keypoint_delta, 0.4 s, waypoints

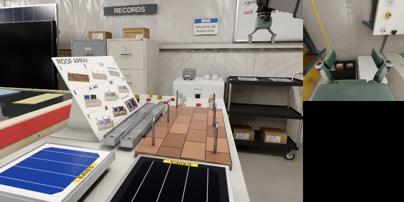R 595 -47 1186, 0 100 0, -96 0 26, 96. Base. Camera 1157, 0 22 98, 100 0 0

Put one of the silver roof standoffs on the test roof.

R500512500
